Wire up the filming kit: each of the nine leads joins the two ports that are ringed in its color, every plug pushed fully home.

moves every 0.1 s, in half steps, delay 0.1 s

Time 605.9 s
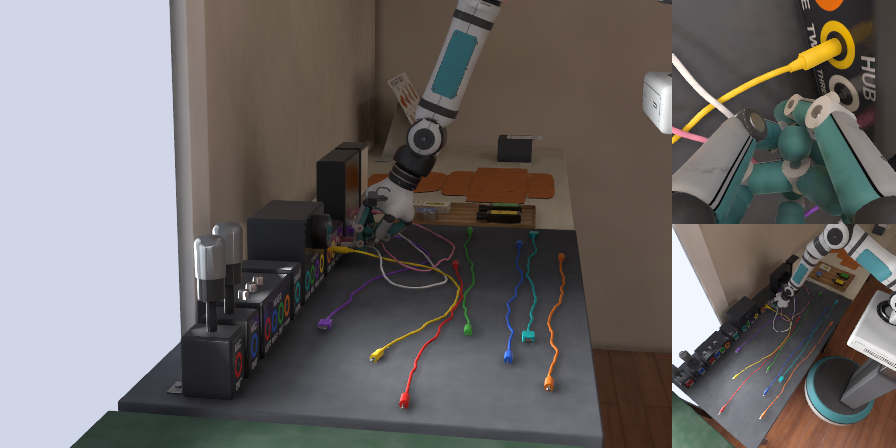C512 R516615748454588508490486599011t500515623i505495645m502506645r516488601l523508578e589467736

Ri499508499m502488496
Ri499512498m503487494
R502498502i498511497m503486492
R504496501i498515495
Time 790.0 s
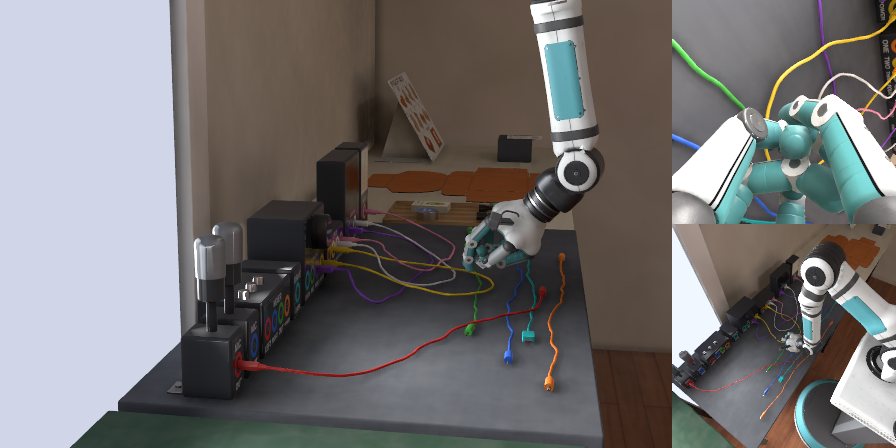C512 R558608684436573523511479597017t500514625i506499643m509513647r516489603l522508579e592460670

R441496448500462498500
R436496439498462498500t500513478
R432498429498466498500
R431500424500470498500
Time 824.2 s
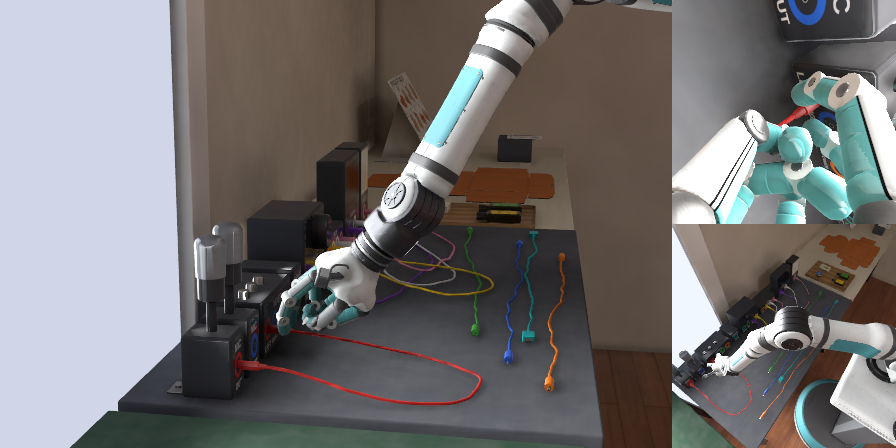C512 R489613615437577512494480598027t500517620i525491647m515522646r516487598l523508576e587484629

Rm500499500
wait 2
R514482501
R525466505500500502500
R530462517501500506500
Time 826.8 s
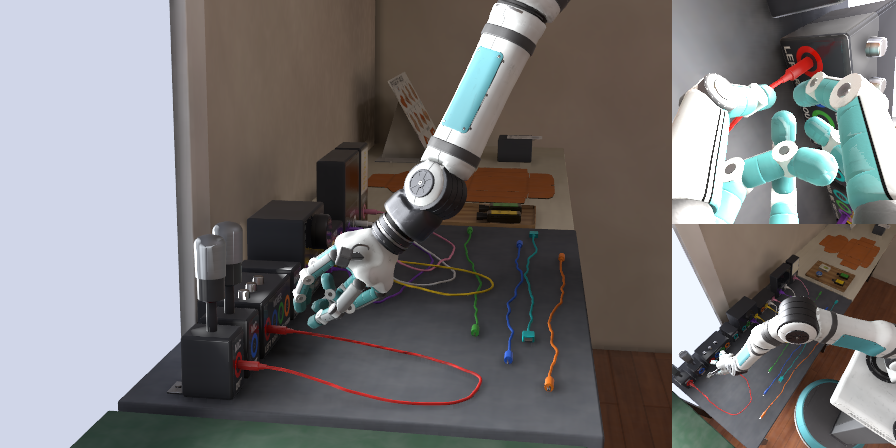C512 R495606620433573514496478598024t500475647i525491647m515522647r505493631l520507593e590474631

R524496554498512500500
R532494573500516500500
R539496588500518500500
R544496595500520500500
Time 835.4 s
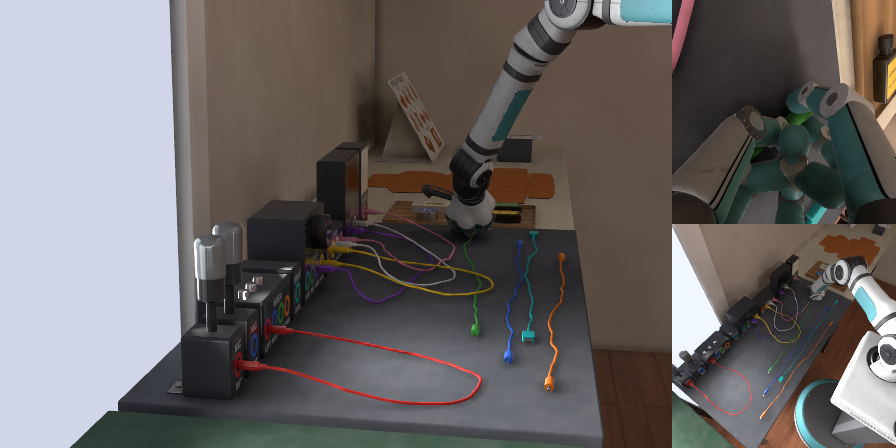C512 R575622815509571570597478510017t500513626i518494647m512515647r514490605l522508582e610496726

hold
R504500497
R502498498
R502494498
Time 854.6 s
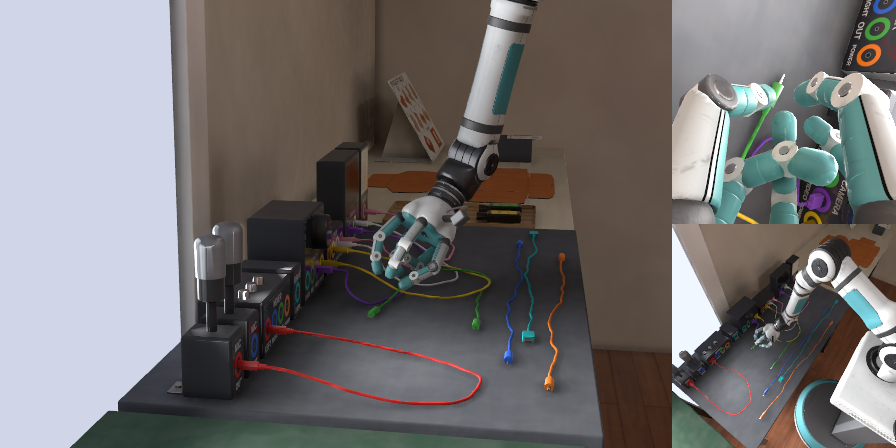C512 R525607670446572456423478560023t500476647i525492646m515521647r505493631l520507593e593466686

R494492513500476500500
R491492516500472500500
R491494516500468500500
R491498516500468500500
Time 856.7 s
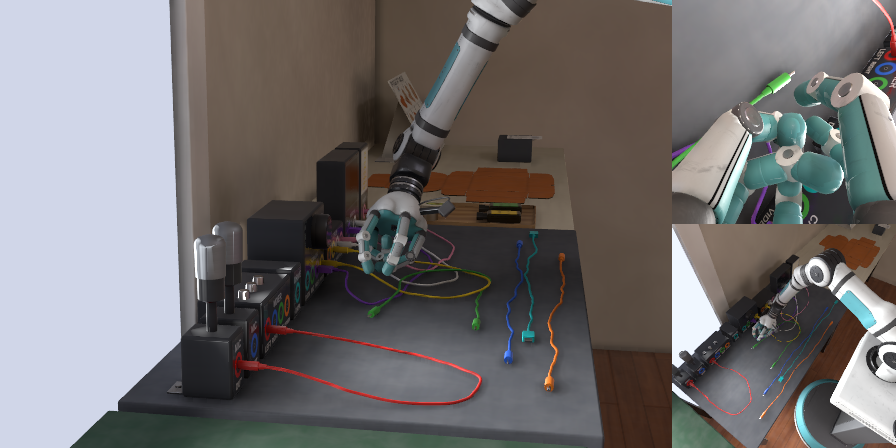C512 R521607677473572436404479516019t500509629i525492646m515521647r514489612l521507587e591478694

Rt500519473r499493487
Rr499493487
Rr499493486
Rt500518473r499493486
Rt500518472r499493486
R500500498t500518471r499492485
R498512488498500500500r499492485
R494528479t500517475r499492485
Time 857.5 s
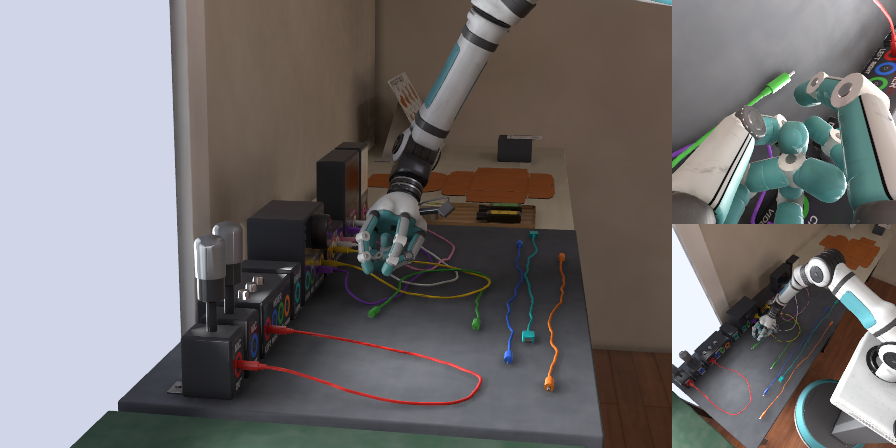C512 R521608676473572436404479516020t500511628i525492646m515521647r514490608l521508584e591478694

R491540471498500502500r499493485
R491542471496500503500
R494538479t500517474
R498534488t500516473
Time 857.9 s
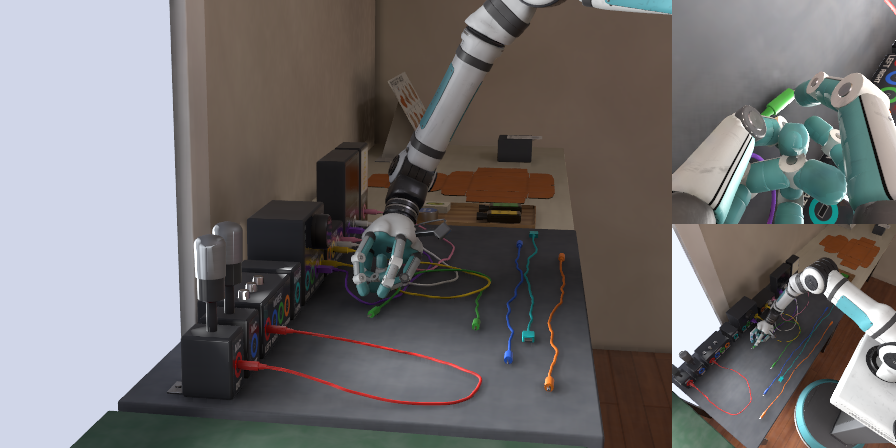C512 R519617670473570434404478516020t500512628i525492646m515521647r514491607l521508583e588486692

R501530494t500516472
R502524500
R500512502t500516475
hold
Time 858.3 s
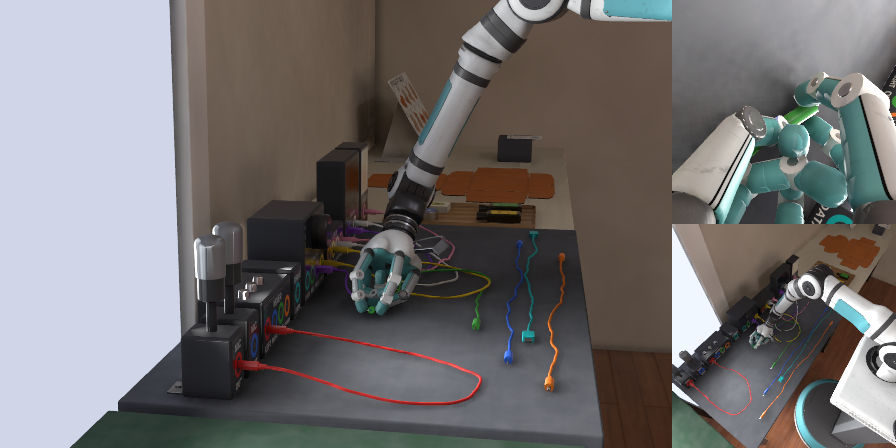C512 R518622669473570434404478516021t500512626i525492646m515521647r514490606l522508582e586492691

hold
hold
Rt500516473
hold
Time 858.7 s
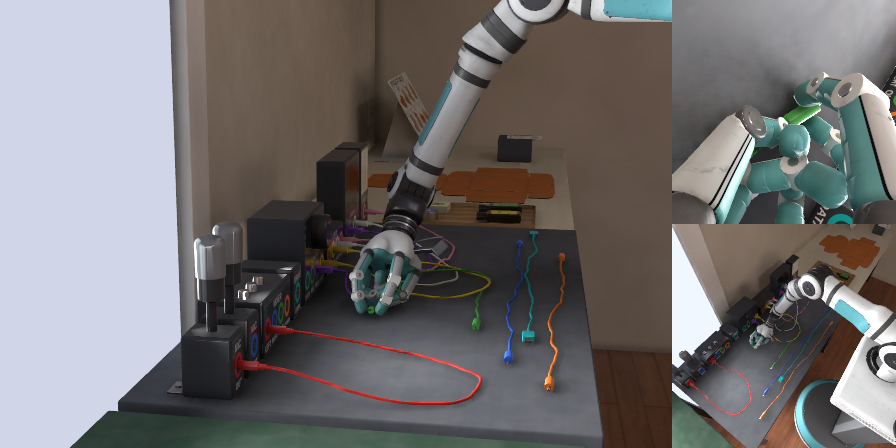C512 R518623670473570434404478516021t500512627i525492646m515521647r514491606l522508582e586492691

hold
Rt500516476
Ri496501500m498497500
Ri490503501m494492500
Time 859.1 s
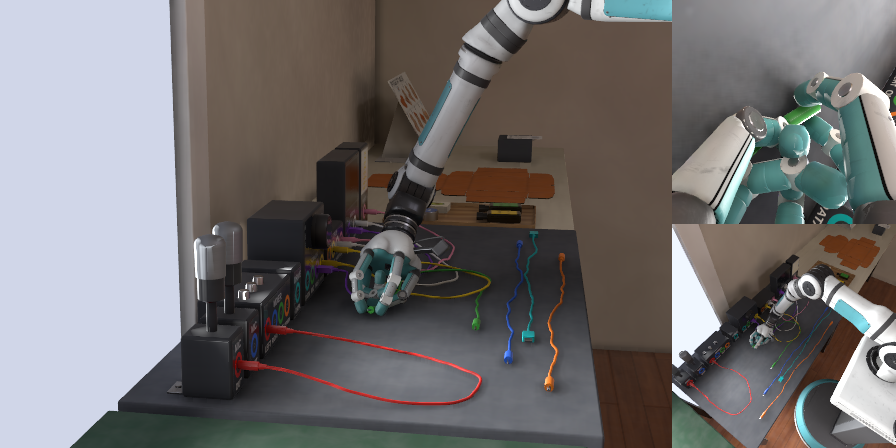C512 R518623670473570434404478516021t500513626i525492647m515521647r514491605l522508582e586492691

Rt500515475i491503500
Rt500515474i490504499
Rt500515473i487506496m495493497
Ri486507495m493490496
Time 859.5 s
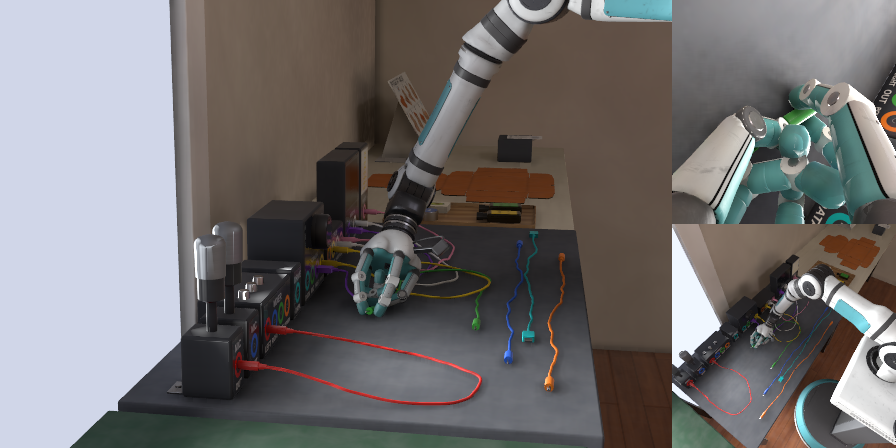C512 R518622669473570434404478516017t500512626i519493649m511517648r514490605l522508582e586492691

Rt500516475i484508492m492487493
Rt500516476i482509490m491484492
Ri483509489m492483489
Ri484510489m493482489
R506508501t500515474i499502498m500498499
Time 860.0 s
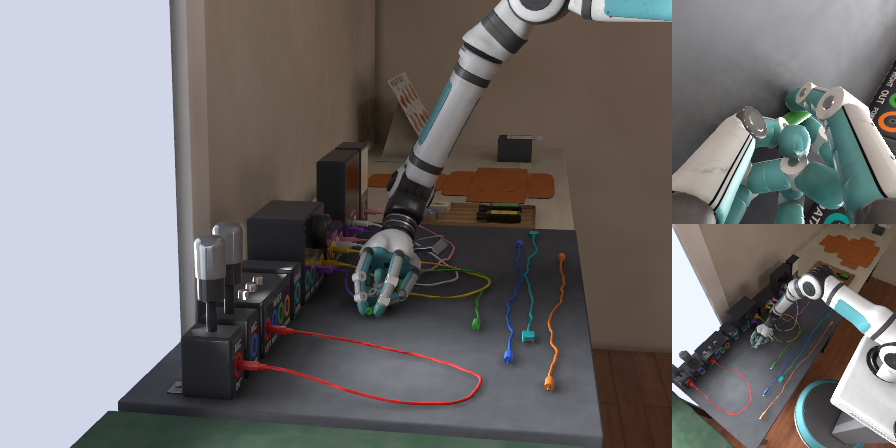C512 R518622669472569433404478516015t500513627i516493648m509515647r514490605l522508581e586492691

Ri498504497m502497498
Ri497506496m502496498
Rt500515476i493507495m500494497
Ri489508493m497491496
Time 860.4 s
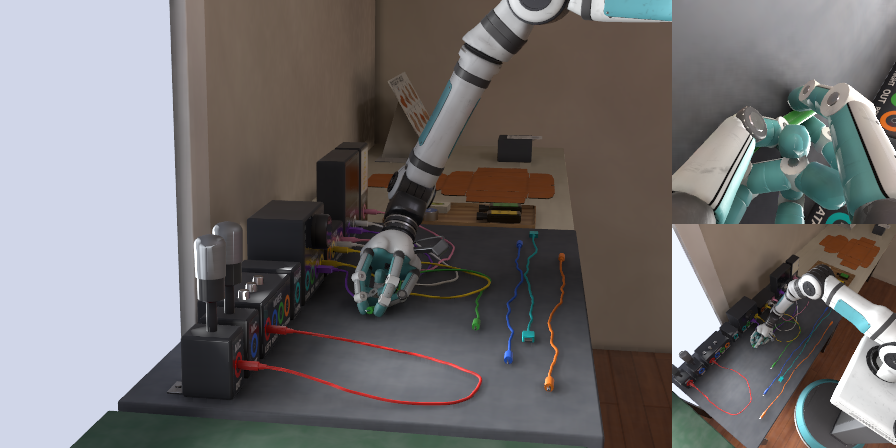C512 R518622670472570434404478517017t500513626i519493648m512516647r514490605l522508581e586493691

Ri486509492m495488495
R504502499t500515475i484510492m494486494
R504500499t500515474i486510493m494486495
R504498499i486510494m494485495
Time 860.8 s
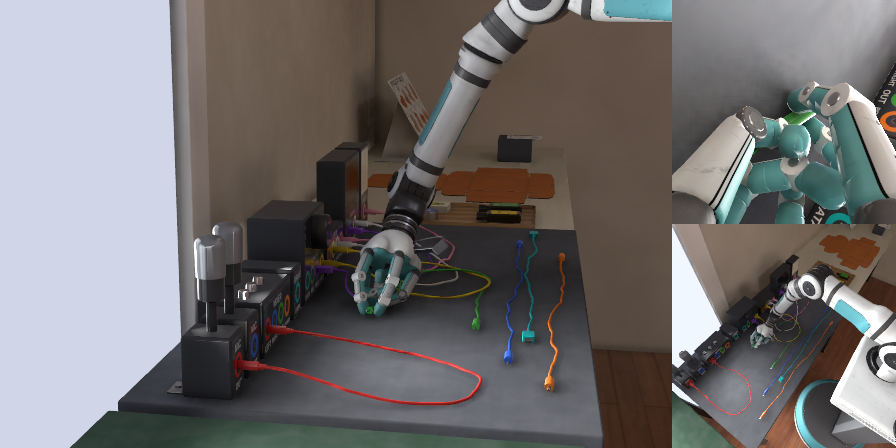C512 R518622669472570434404478517017t500513626i517494647m511516647r514490605l522508581e586492691

R504494501i486511493m495483493
R504490501t500515476i487512492m496482491
R502484502i490514492m500482491
R502484502i495516493m507483493
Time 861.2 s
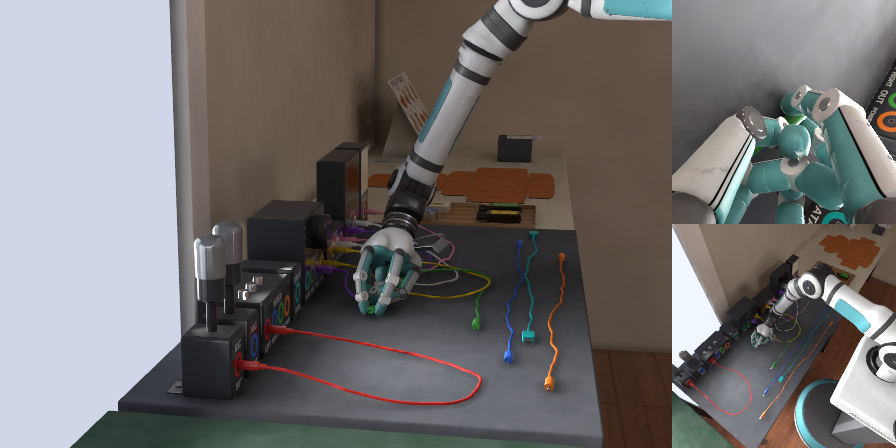C512 R518621669473570434404478516014t500513626i511492646m504514647r514490604l522508581e587490691

Rt500515475i500516494m510486494
hold
hold
hold
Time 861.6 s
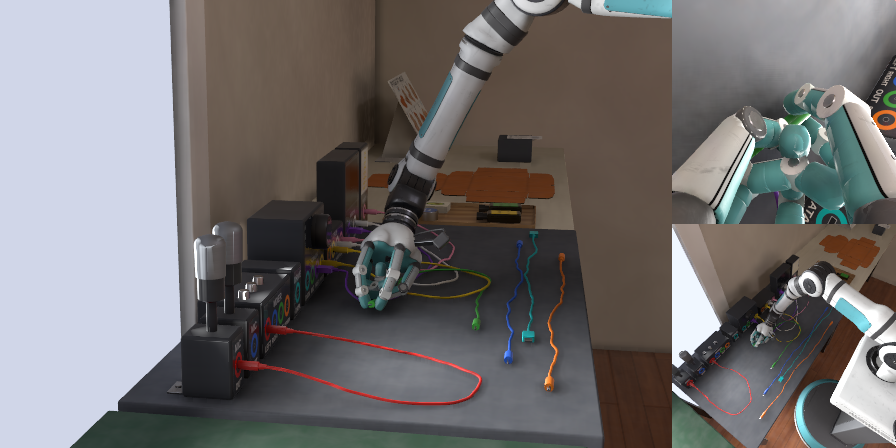C512 R518619669473570434404478516016t500513626i516493646m510515647r515490604l522508581e587489691

R502498500
hold
R502496502500504500500
R503496504500510500500
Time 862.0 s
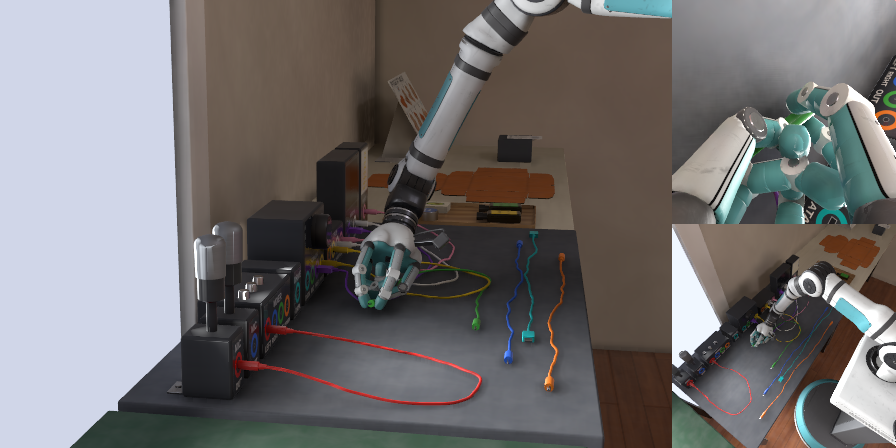C512 R518619669472570434404478517017t500513626i517494646m511515647r515490604l522508581e587489691

R505494505500520500500
R507490505500528500500
R507488507502532500500
R509490506502534500500
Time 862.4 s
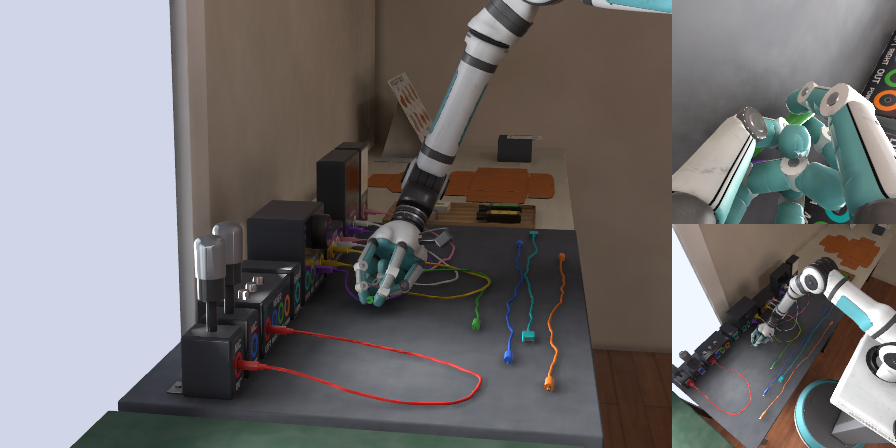C512 R519618671461571441409478535017t500513625i517494646m511515647r515490604l522508581e588483691

R507490507502536502500
R506490509505536503500
R506490509509536504500
R506490509511536506500
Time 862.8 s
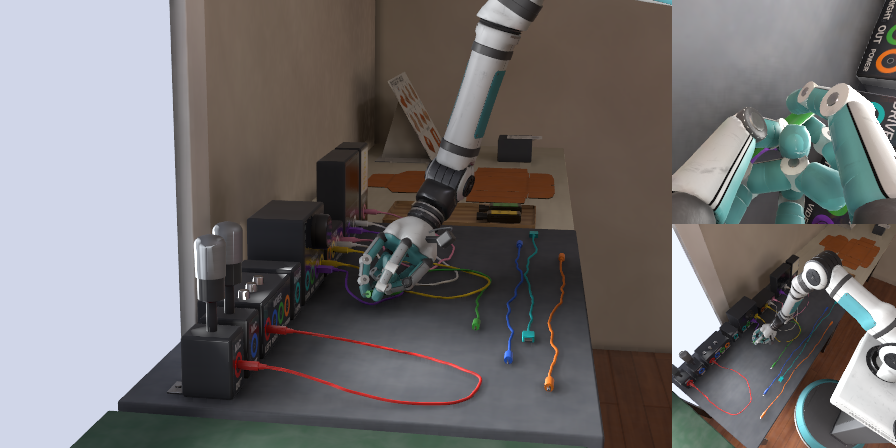C512 R519616673445572457422475557017t500513626i517494646m511515647r515490604l522508581e589476688

R504490509513534506500
R502492512516532507500
R500492510518532507500
R502492512518532507500
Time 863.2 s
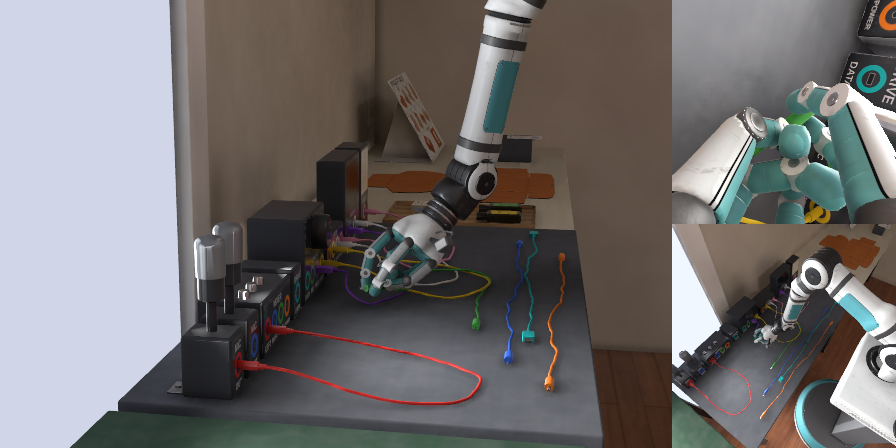C512 R519615676434572480439464571018t500513625i517494646m511515647r515490604l522508581e589471681

R500492512520530506500
R500492512522530506500
R498494513523530504500
R496494513523530502500
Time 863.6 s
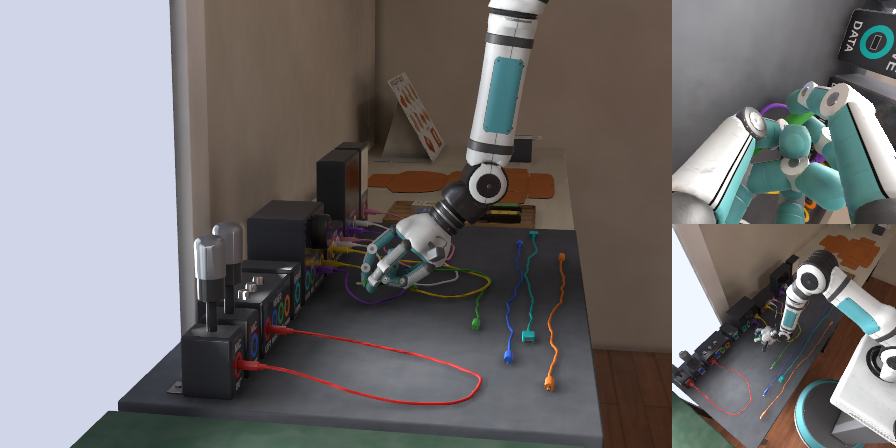C512 R519613678430571502455453576018t500513626i517494646m511515647r515490604l522508581e588470674

R494494513525530501500
R492496514525530501500
R489498516526528499500
R483496519526526499500
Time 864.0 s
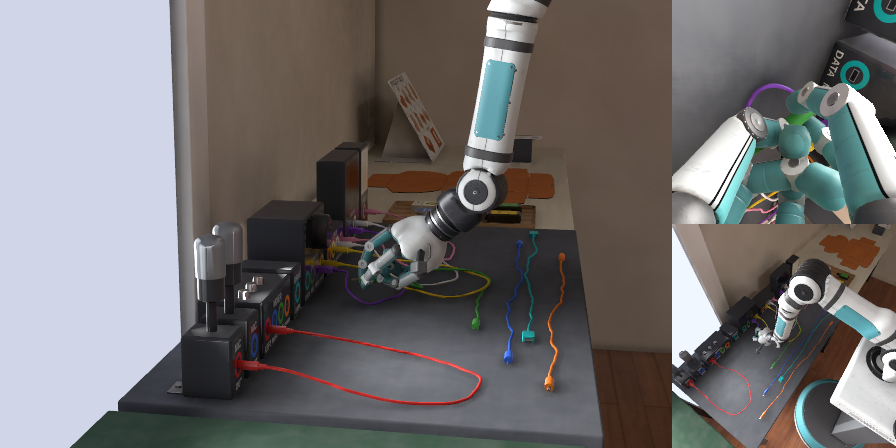C512 R518613682433568530471439574018t500514625i517494646m511515647r515490604l522508580e586471664

R477498521528526499500
R474502523528524497500
R468502524528522497500
R466502525528520495500
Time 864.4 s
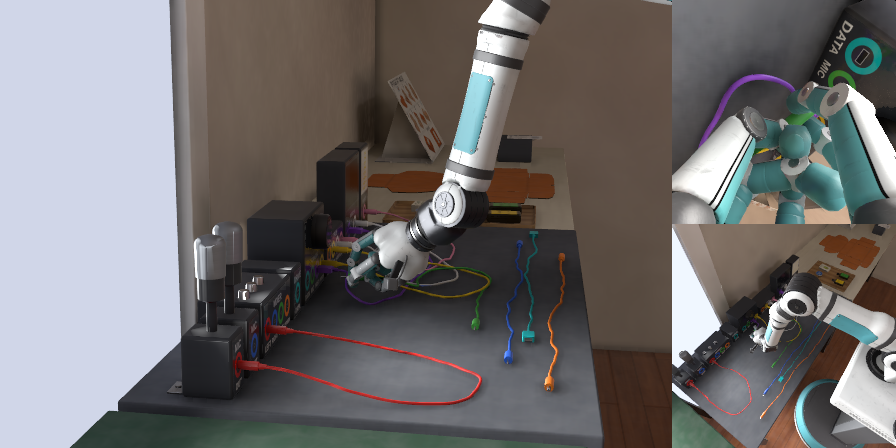C512 R511613688443559557483424562018t500514625i517494646m511515647r515489604l522508580e583480655

R473504521524516496500
R481502516516512497500
R490500510510506498500
hold
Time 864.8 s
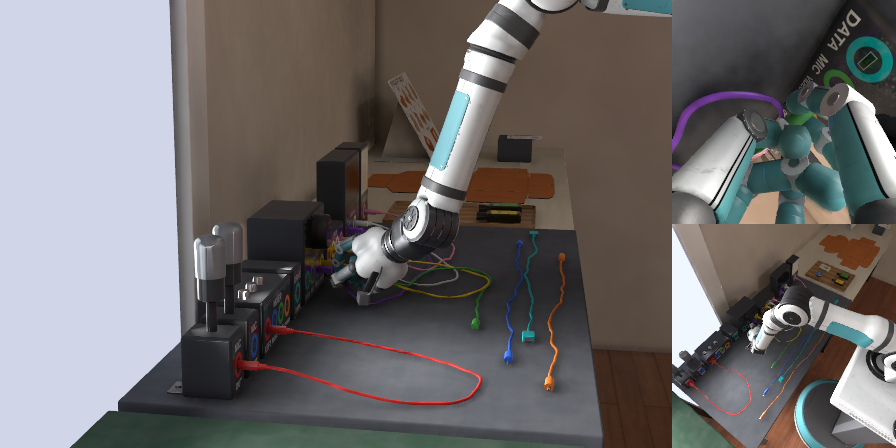C512 R507614691450553569485417553018t500514625i517494646m511515647r515490604l522508580e581488652

hold
R491496508500500502500
R480496514501498504500
R486496511
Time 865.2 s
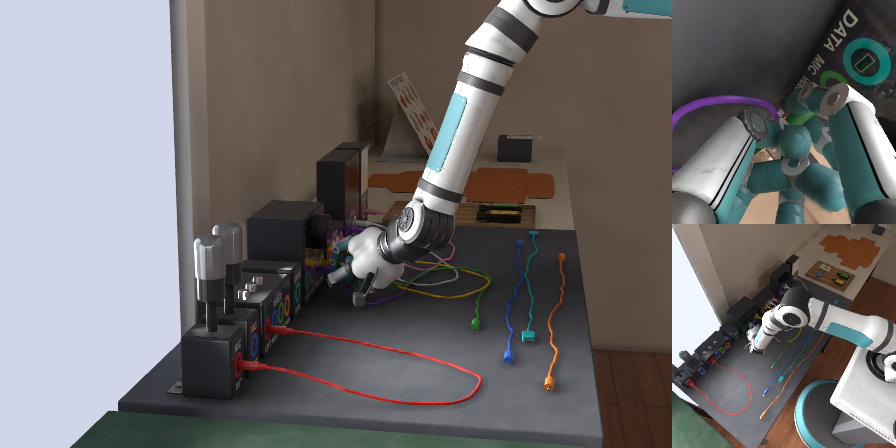C512 R504614693449552569486416552018t500514624i517494646m511515647r515489603l522508580e581489653

R497498505
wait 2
R502498500
R500498500
R496498501500502500500
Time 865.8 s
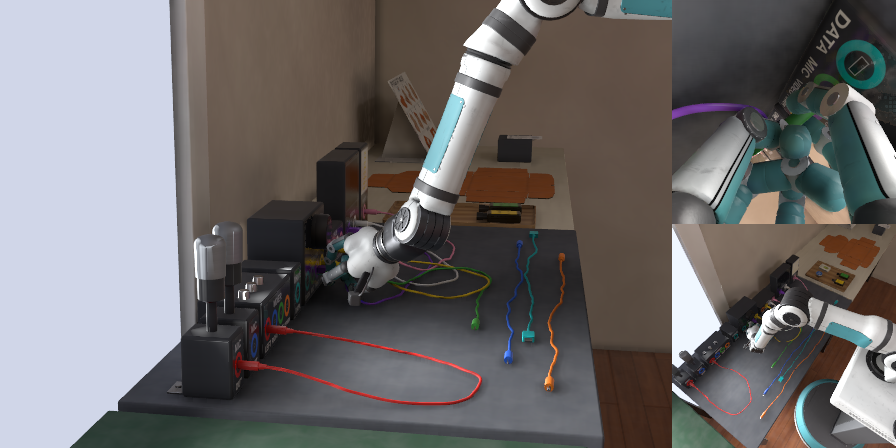C512 R504614693449551569486416552018t500514625i517494646m511515647r515489603l522508580e581490653

R493498503
R493498503
R494498503
R496496501
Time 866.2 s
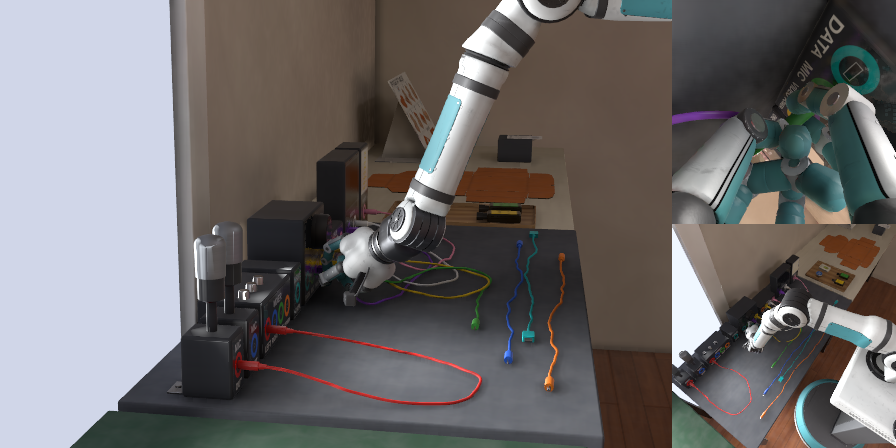C512 R502614693450551569486416552018t500514625i517494646m511515647r515489603l522508580e581491653

hold
R500498502
R499498504
R496498503
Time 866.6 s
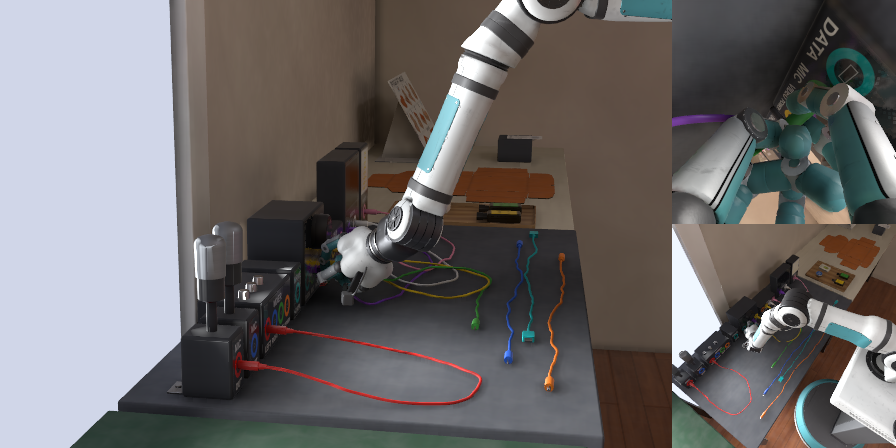C512 R501614693450551569486416552018t500514624i517494646m511515647r515489603l522508580e581491653

R496498501
hold
R498496500
hold
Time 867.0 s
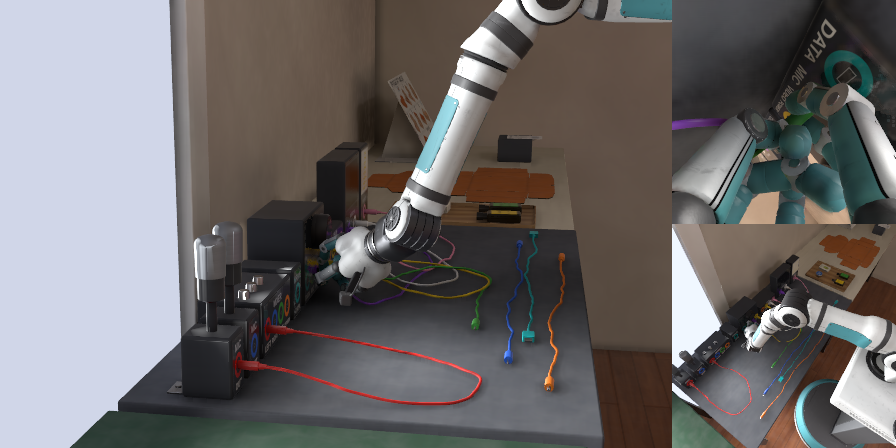C512 R500614694450551569486416552018t500514625i516494646m511515647r515489603l522508580e581492653

hold
R494496501
R492496501
hold
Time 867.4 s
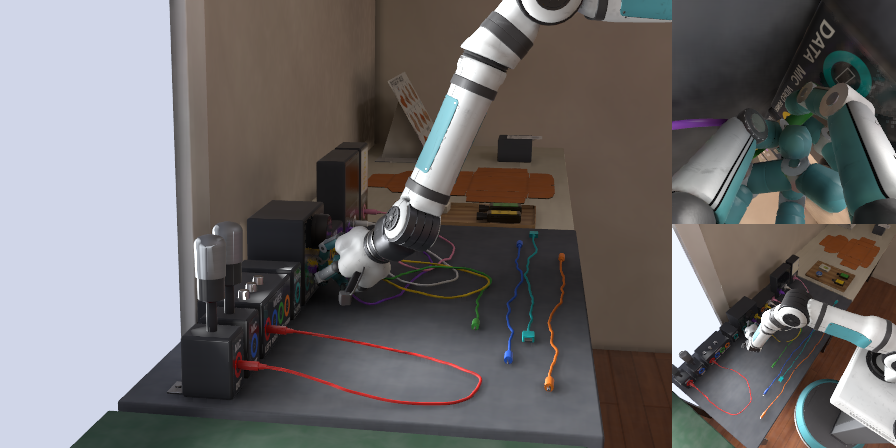C512 R500614694450552569486416552018t500514624i516494646m510515646r516489603l522508580e581492653

R496496501
hold
hold
hold
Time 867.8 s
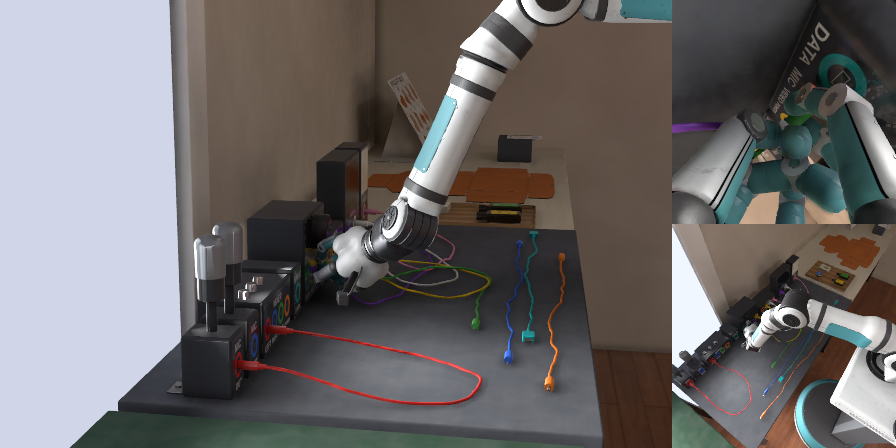C512 R499613694450551569486416552018t500514625i515493645m509515646r516489603l522508580e581492653

R496496501500498502500
R494496501501496504500
R494496501501496504500
R494496501501496504500
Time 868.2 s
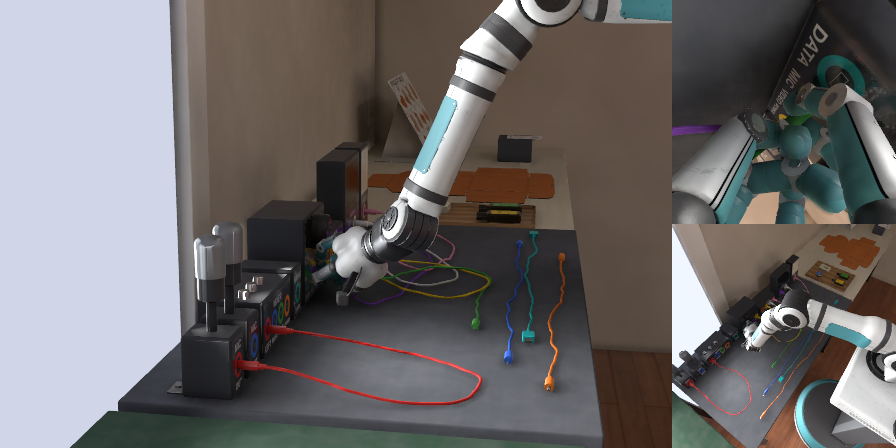C512 R499613694449551569487416552018t500514624i515493645m509515646r516489603l522508579e581492654

hold
hold
hold
R500494500
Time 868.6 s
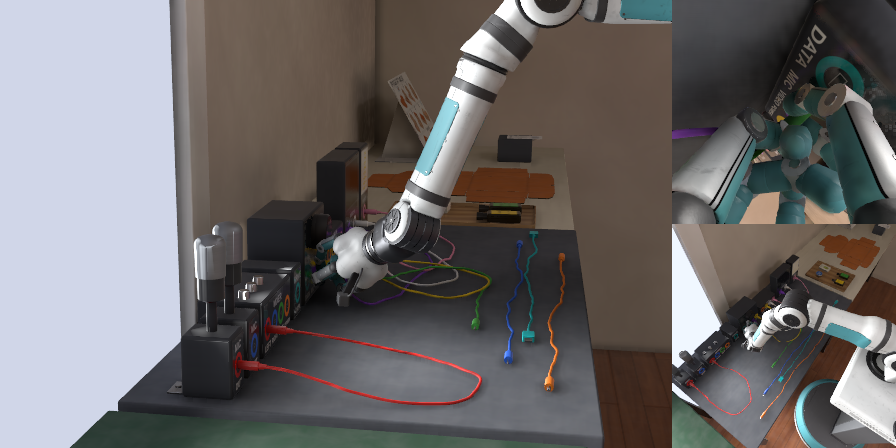C512 R498614694447550569487415551018t500515624i514493645m509515646r516489602l522508579e581493654

R502494500
hold
hold
Ri510497500m506508500
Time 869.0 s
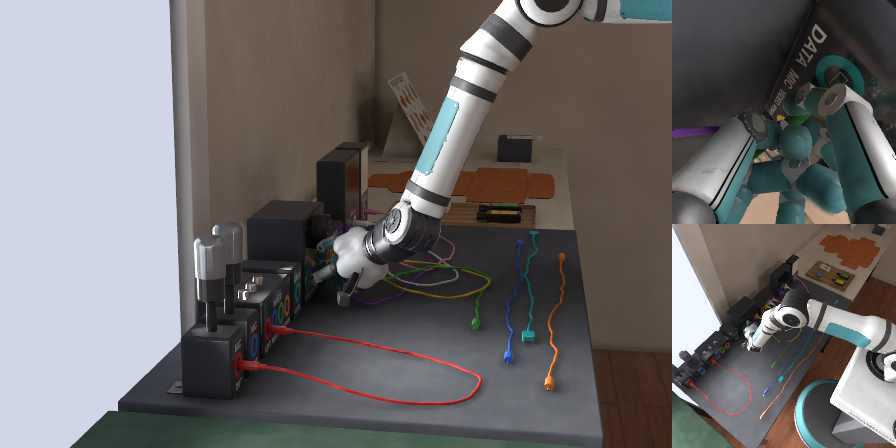C512 R499613694447550568487415551018t500515624i514493645m509515646r516489602l522508579e581492654

Rt500513476i510497499m506508499
Ri510497499m506508499
Ri509497500m505510499
Rt500513477i505498501m505512501
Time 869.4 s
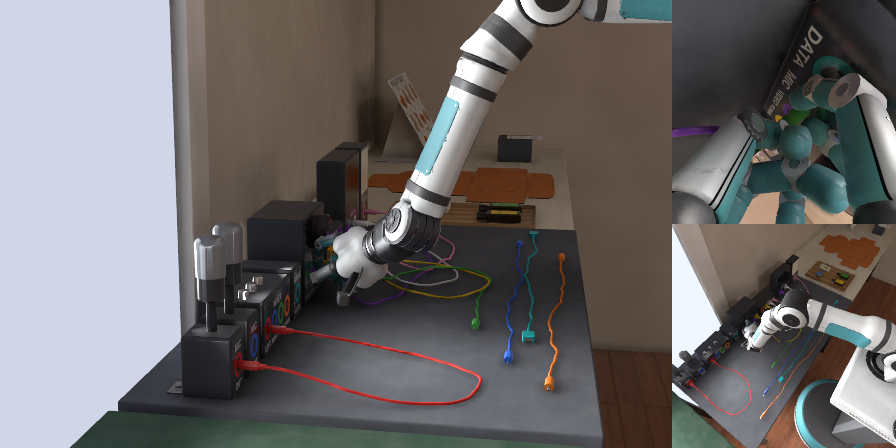C512 R498613693447550568487415551022t500515623i522491644m514519644r516489602l522508579e581492654

Ri504498502m503514503
Ri503498503m500512505
Ri501499503m494506503
R501494504i499500503m491502502
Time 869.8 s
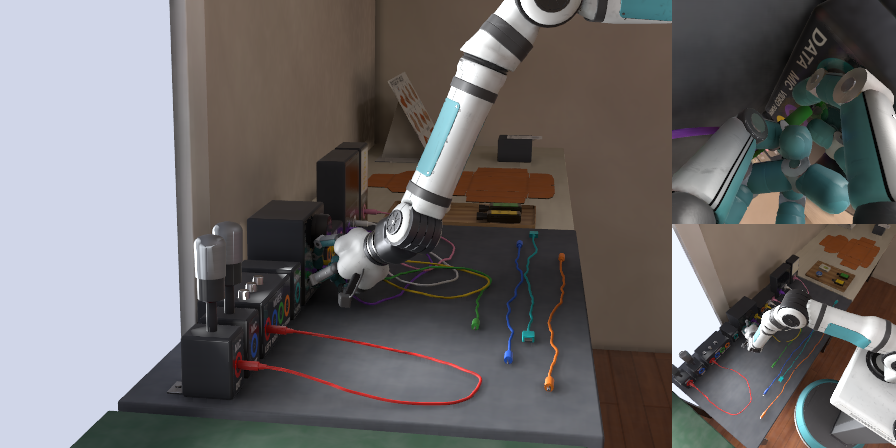C512 R499614693446549568486415551026t500515624i526489646m516524645r516489602l522508579e581492653

Ri497502501m489499501
Ri496505499m490498500
Ri496506496m493497499
R505498505i499502497m499499498
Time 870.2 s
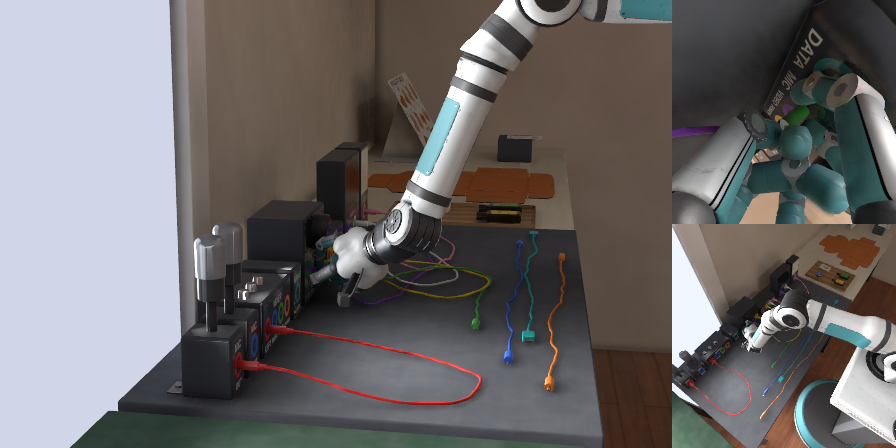C512 R498613693446549568486415551022t500515623i523490647m509521647r516489602l522508579e581492653

R515498503498500500500i502498499m505501498
R525496501496500499500m511505499
R530496498m511505499
R528494499498498500500m509509500
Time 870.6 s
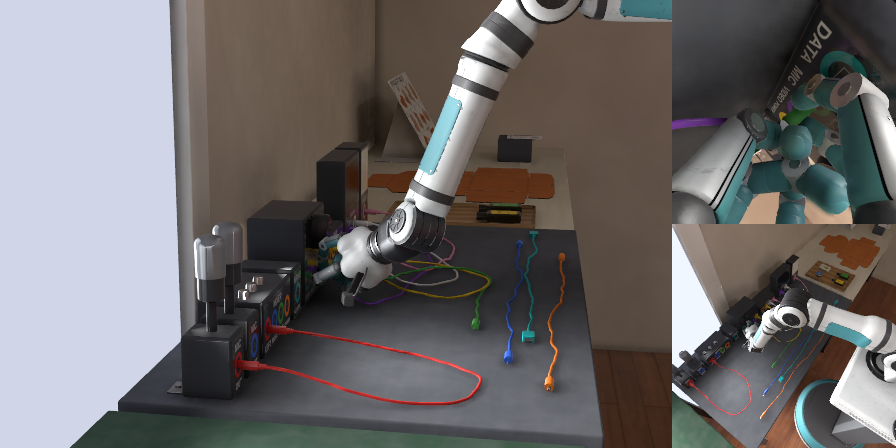C512 R502613693447551568486416552022t500515624i523491645m515518644r516489602l522508579e581489654

R518496499m504508501
Ri501500501m498502502
Rm490496501
Rm488496501
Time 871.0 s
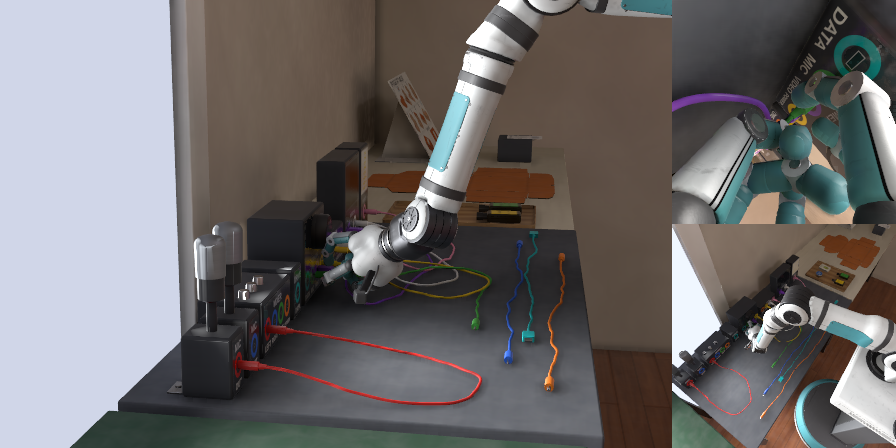C512 R504613692446551567485416552028t500515623i524490645m519525646r516489602l522508579e581488653

Rt500513477i491505501m492493501
Rm496490500
Ri491504500m497489499
Ri489504498m495488497
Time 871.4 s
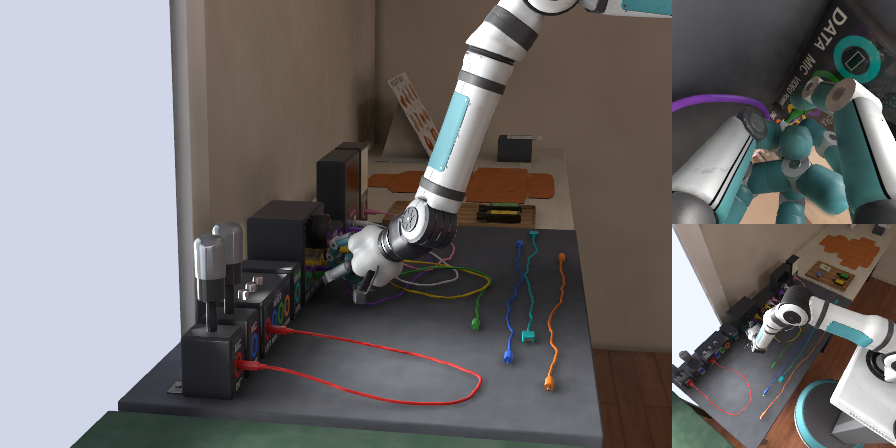C512 R504613692446551567485416552019t500515623i519494647m510516647r516489602l522508579e581488653

Ri490504499m493488496
Rt500513478i491505499m494488496
Ri490508497m494487495
Rt500513477i490510495m494486493
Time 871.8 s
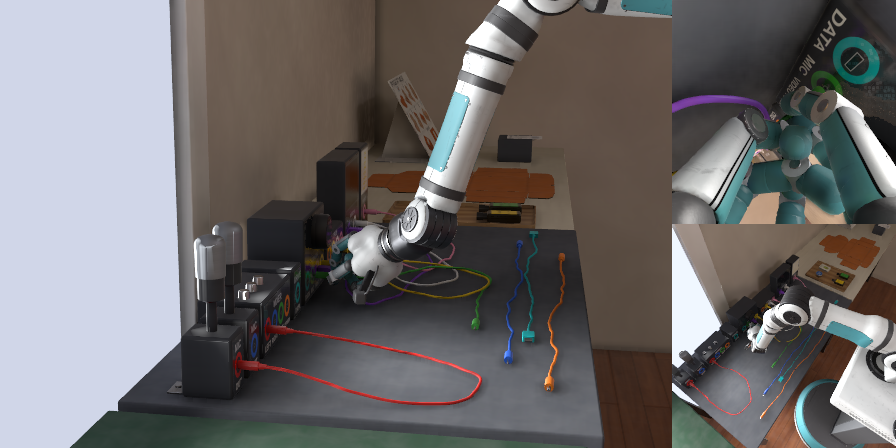C512 R504613692446551567485416552014t500515623i511493648m505509646r516489602l522508579e581488653

hold
Ri493510495m496487493
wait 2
R501500504
R494500503
R491500504
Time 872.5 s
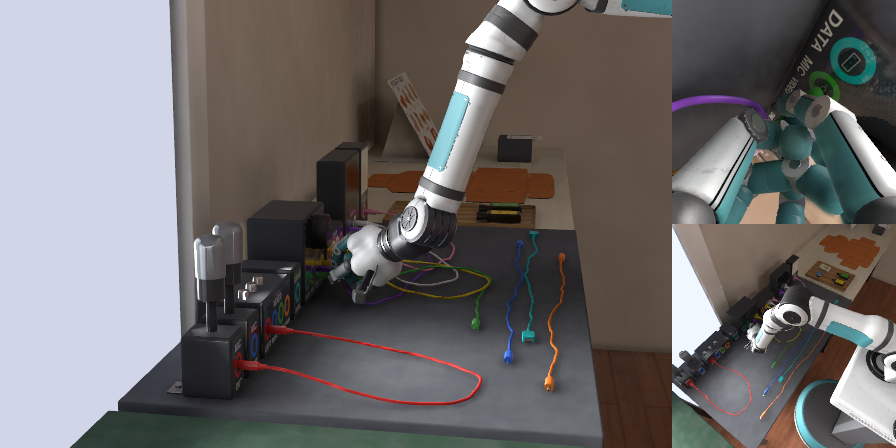C512 R504612692446551567485416552013t500515623i509492648m503507646r516489602l522508579e581488653

R489500504
R489502504
R487502507i498511497m500489495
R485502507i499511498
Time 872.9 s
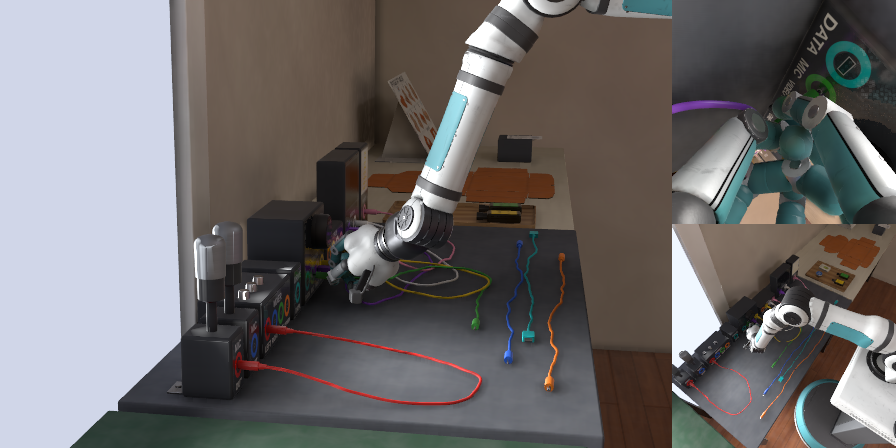C512 R503612692446551567485416552012t500515622i505492646m500507645r516489601l523508578e581489653

R485504509i500511499
R483504509500500500500i499511498m500488496
R484504511
R484504511
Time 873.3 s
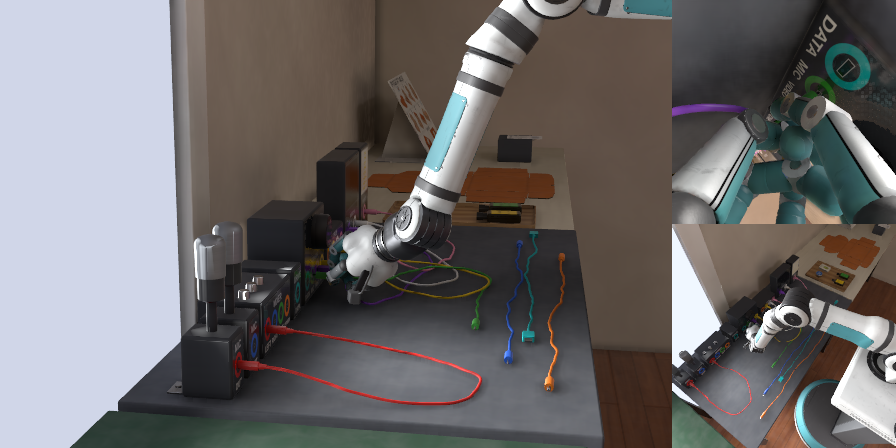C512 R502613692447551568485416552012t500516622i504491645m499507644r516489601l523508578e581490653

hold
hold
hold
hold
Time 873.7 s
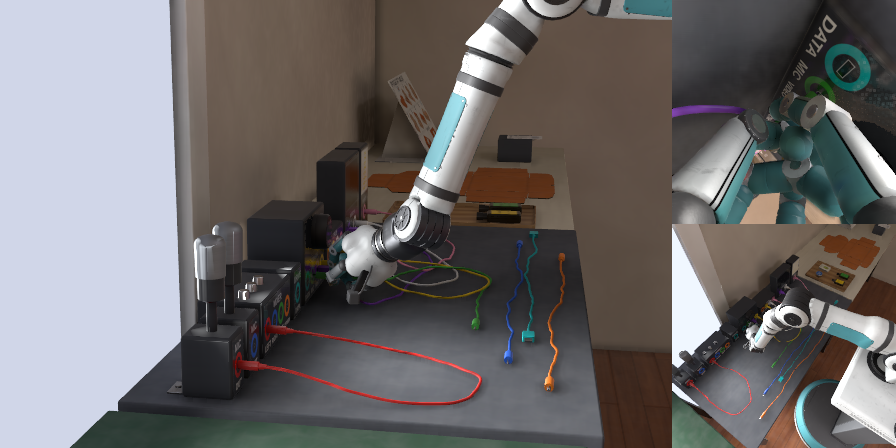C512 R502613692447551568485416552012t500515622i503491645m499507644r516488601l523508578e581490653

hold
R482502512
R478502514
R476506513
R476508513
R474508513
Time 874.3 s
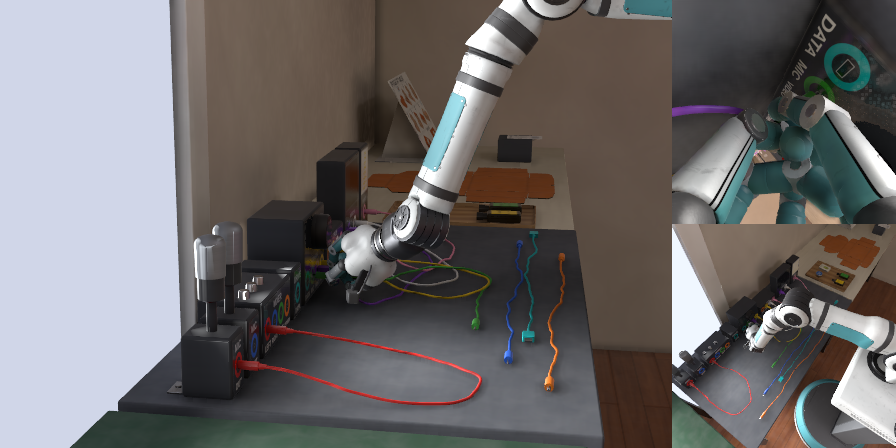C512 R502613693447551568486416552012t500515621i502490644m498506643r516488600l523508578e581491654

R474506515
R474504513
hold
hold
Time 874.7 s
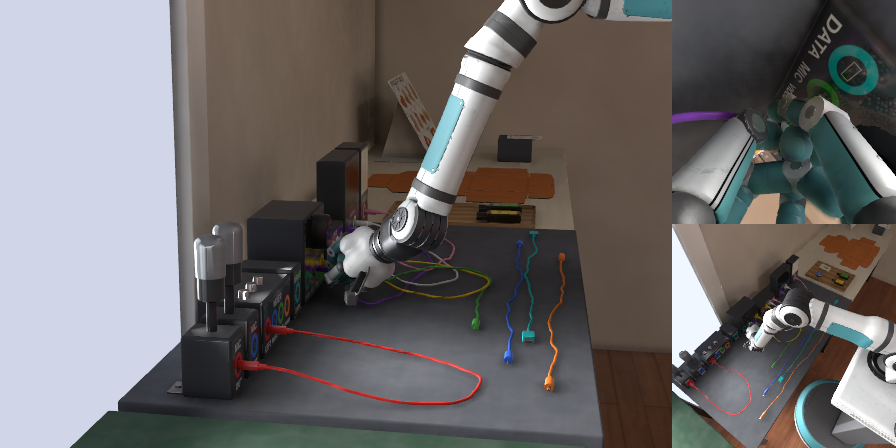C512 R501614694447551568485416552012t500516621i500491643m500507645r516488600l523508577e581491655

Ri506510502m498487493
R492494501i507509504
Ri508508504m497486493
hold
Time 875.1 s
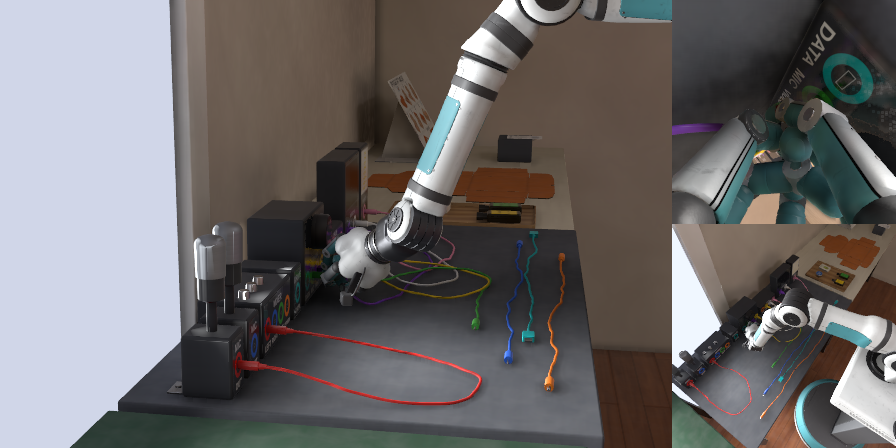C512 R499614694447551567485416552013t500516621i498492643m501507646r516488600l523508577e581492655

R498494500
R502494500
R502496500
hold
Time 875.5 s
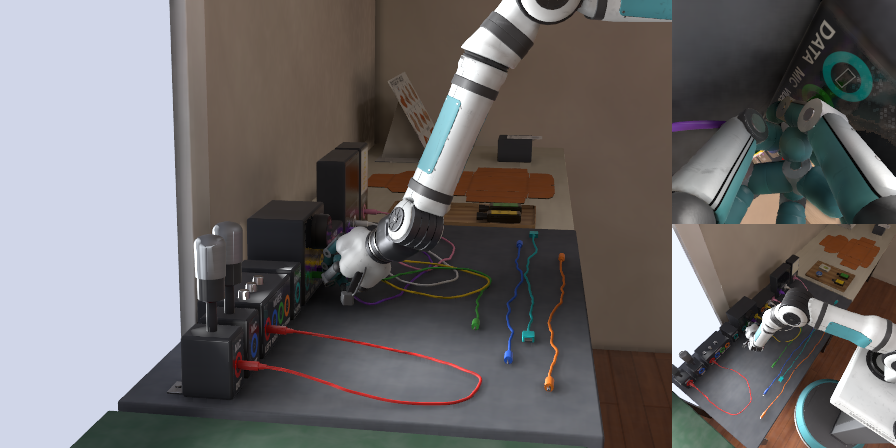C512 R500614694447551567485416552013t500516622i500492643m502507647r516488600l523508577e581491655

R500496500
hold
Ri510497503m503502499
Ri510497501m506508501
Rm506508501
Ri510498501m506508501
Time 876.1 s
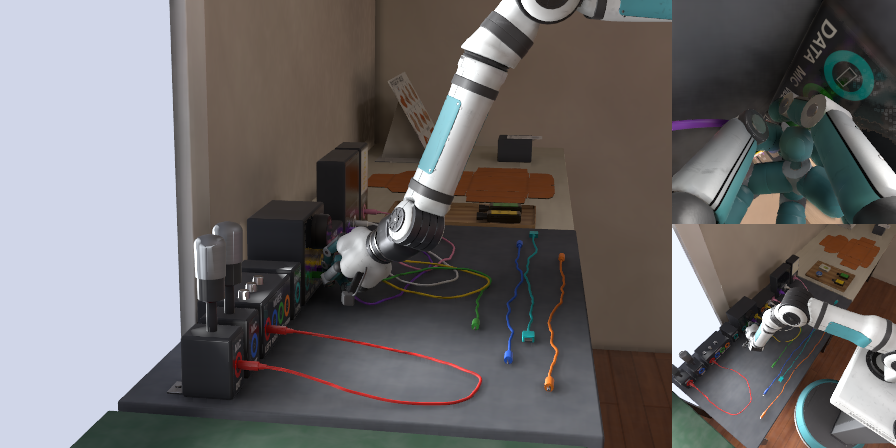C512 R500614694447551567485416552016t500516622i507489645m505512647r516488600l523508577e581491654

Ri510498500m507508500
Ri511498500m506508499
Ri510496502m506509499
Ri506497503m505511500
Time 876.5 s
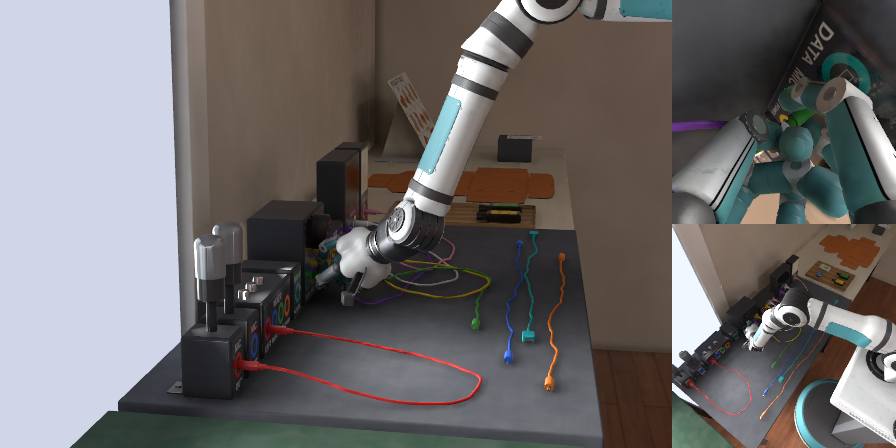C512 R500614694446551567485416552022t500516621i518487645m511517646r516488600l523508577e581491654

Rm506515502
Ri500500501m504517504
Rm500515505
Rm493509503
